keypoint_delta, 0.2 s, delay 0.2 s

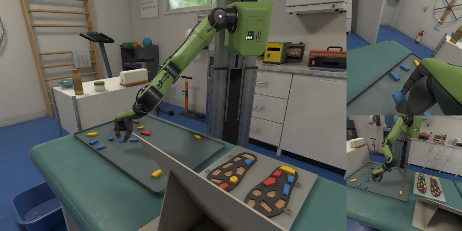R -214 392 765, -18 98 -12, -86 -10 50, 7, tips 15 30 124, 16 60 125, 6 45 63, -10 43 56. Base. Camera 452, -1 36 93, 100 2 0

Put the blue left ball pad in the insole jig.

R556499458530503518554509523t502511497i502489496m500500501r500500500 B500500500
